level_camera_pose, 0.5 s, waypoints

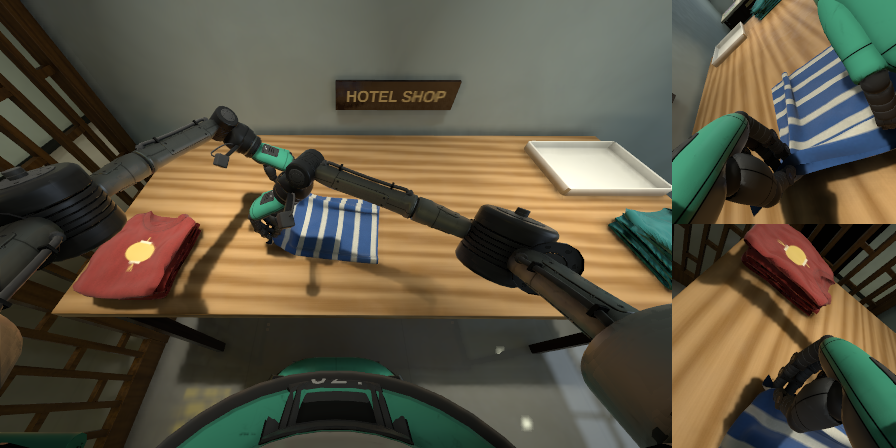R -153 461 315, 3 100 -1, -99 3 10, 0, tips 17 47 120, 21 60 125, 4 59 125, -13 53 122, -27 56 110. L -140 458 474, 10 100 0, -100 9 1, 0, tips 17 -46 121, 21 -60 126, 3 -58 125, -13 -53 122, -28 -55 109. Base. Head 0 48. Camera 1325, 0 80 60, 100 0 0
R462615329503600499401503510000t500500500i500500500m500500500r500500500l500500500 L465614369510600500400509501000t500500500i500500500m500500500r500500500l500500500 B500500500 E500500

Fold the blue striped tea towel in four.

R463614329504600498401504510000t502516492i499482493m501491496 L466613368510600500401510501000t501480490i499519493m501509496l500501500
